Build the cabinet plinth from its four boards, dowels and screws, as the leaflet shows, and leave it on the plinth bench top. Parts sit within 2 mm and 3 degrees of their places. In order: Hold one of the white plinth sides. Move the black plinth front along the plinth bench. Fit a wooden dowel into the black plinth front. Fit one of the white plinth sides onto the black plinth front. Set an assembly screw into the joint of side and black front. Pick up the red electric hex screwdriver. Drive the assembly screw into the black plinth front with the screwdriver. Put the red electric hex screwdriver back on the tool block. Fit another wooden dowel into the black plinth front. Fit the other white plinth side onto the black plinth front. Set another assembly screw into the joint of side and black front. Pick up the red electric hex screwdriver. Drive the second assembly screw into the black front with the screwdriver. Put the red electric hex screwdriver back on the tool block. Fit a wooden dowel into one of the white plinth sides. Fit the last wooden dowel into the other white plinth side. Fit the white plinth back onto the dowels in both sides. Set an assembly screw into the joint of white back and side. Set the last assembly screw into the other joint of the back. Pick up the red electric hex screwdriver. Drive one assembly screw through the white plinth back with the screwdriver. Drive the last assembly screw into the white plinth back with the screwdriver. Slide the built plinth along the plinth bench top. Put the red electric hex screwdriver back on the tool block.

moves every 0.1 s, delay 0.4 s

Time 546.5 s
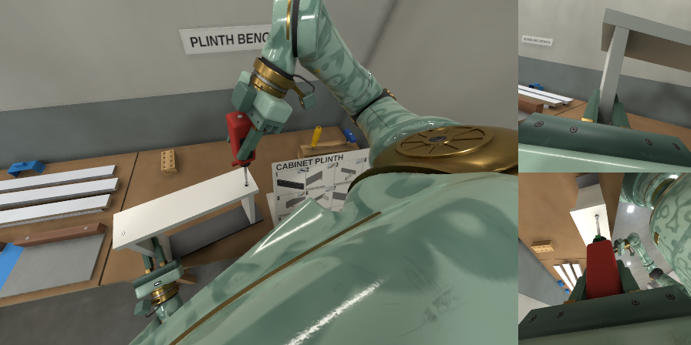C554 R489567312455586478545501411042e568562343 L418632283459462583589502546017e413604193 E460554

R500504500
R500505500
hold
hold
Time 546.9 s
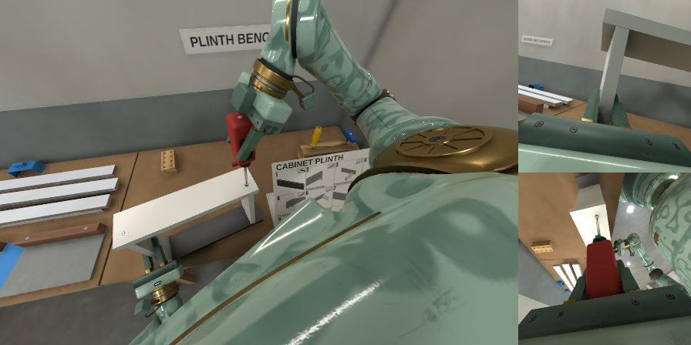C554 R489567312455587478546501411042e568563343 L418632283459463583589502546017e413604193 E460554

R499505500
hold
R500505500
R500505500
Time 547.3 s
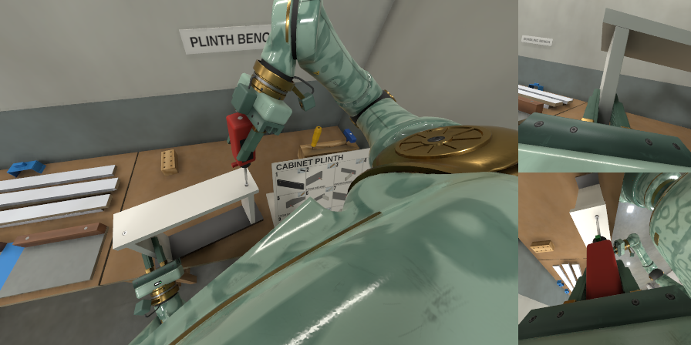C554 R489567312455586477546501411042e568563343 L418632283459463583589502545017e413604193 E460554

hold
R499505500
R499505500
R500505500
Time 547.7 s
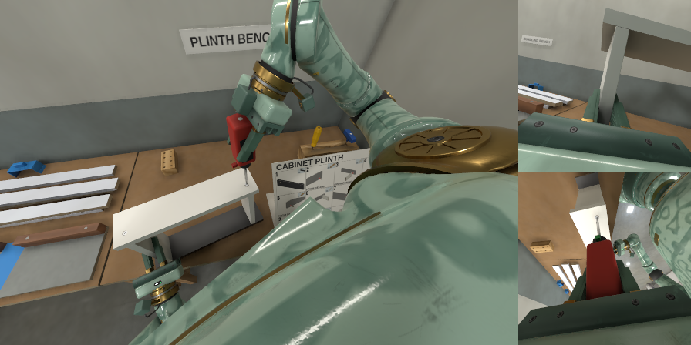C554 R489568312455586477546501411042e568563343 L418632283459463583589502545017e413604193 E460554

R500505500
R499506500
hold
hold
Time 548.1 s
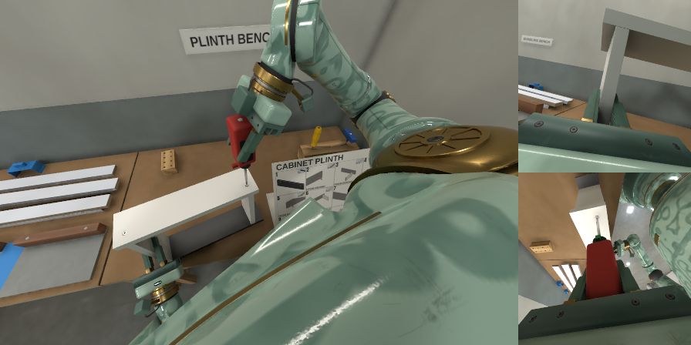C554 R489568312455587477546501411042e568564342 L418632284459463583589502545017e413604193 E460554

R500505500
hold
hold
hold
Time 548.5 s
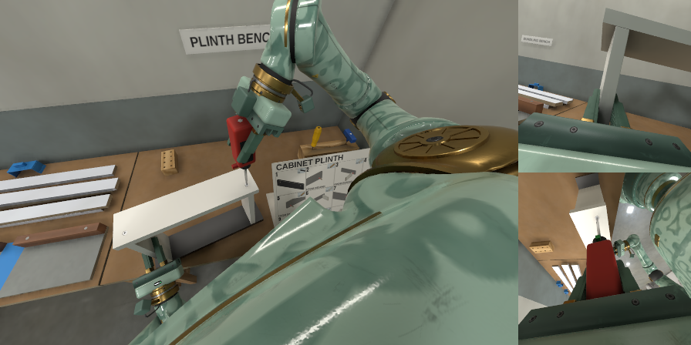C554 R489569312455587477546501411042e569564342 L418632284459463583589502545017e413604193 E460554

hold
hold
hold
R499505500
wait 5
